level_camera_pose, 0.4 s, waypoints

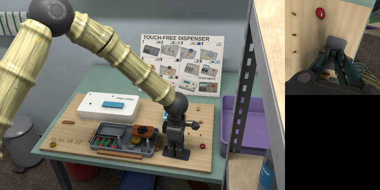R 67 827 746, 0 100 1, -32 1 -95, 24. Base. Camera 866, -5 59 80, 100 8 0
R517707436500600501468501405024 B500500500

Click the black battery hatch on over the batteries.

R515694437500600501468501405019
